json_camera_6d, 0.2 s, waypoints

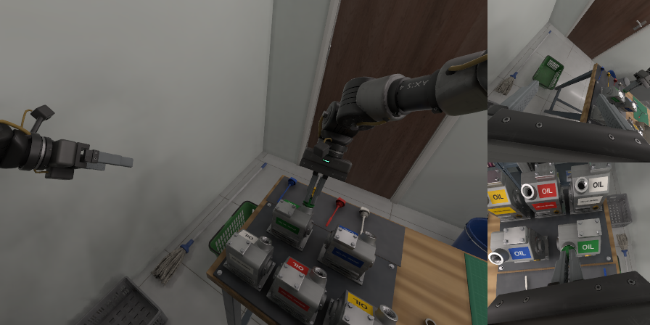R 174 92 561, -28 93 24, -88 -35 31, 4. L -310 4 510, 53 17 83, 85 -8 -52, 110. Base. Camera 1429, 0 -77 -64
{"right": {"position": [0.174, 0.092, 0.561], "rotation": [-0.374, 0.120, -0.920, -0.883, -0.350, 0.314], "gripper": 0.004}, "left": {"position": [-0.310, 0.004, 0.510], "rotation": [0.021, -0.983, 0.182, 0.848, -0.079, -0.524], "gripper": 0.110}, "base": [0.000, 0.000, 0.000]}

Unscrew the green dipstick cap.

{"right": {"position": [0.175, 0.089, 0.560], "rotation": [-0.377, 0.119, -0.918, -0.881, -0.351, 0.317], "gripper": 0.034}, "left": {"position": [-0.309, 0.004, 0.509], "rotation": [0.022, -0.983, 0.182, 0.848, -0.078, -0.524], "gripper": 0.110}, "base": [0.000, 0.000, 0.000]}
